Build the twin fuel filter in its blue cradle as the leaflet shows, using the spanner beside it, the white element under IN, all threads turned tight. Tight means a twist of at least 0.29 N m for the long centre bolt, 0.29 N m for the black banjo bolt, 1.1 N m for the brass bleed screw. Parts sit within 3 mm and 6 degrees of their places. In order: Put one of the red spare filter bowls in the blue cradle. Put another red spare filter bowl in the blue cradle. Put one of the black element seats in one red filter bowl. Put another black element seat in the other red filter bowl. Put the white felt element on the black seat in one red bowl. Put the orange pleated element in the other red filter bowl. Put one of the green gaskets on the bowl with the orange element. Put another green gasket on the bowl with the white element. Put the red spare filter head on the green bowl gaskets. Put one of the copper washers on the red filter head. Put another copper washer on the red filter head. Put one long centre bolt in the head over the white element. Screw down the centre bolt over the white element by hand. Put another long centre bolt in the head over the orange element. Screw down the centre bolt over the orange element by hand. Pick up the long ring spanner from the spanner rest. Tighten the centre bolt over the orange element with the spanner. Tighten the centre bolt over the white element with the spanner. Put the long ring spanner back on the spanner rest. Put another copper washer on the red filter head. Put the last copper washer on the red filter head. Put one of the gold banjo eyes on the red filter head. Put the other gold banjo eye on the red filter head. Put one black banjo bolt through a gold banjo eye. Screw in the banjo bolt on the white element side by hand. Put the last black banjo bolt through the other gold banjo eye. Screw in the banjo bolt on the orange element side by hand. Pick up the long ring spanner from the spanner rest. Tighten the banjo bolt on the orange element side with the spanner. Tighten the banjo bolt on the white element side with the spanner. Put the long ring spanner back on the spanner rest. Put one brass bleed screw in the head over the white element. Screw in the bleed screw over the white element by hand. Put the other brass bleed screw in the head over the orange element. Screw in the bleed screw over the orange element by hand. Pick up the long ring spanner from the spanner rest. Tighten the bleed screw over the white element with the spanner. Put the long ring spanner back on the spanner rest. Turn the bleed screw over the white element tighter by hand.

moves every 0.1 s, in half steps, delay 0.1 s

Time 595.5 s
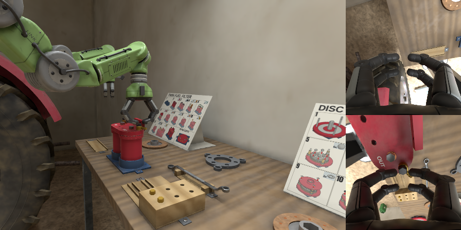C508 R469536429505599488593500538021t518482631i518518630m482518631r482482630e423494375 L406521542500600499533500406015t519515631i518484631m482485631r482516631e371472475

R499470498
R499462498
R498472497
hold
hold
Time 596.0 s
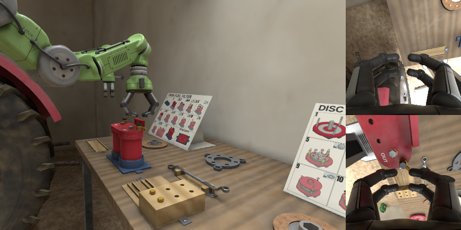C508 R469530428505599488593500538020t518482630i518518630m482518631r482482630e423491376 L406521542500600499533500406015t519515631i518484631m482485631r482516631e371472475

hold
Ri500500501r500500501
R500498497t500494506i500506506m500506506r500494506
Rt500479515i500523516m500523516r500477516
Rt500459517i500543517m500543517r500457517
Rt500453510i500548510m500549510r500451510
Rt500466502m500535501
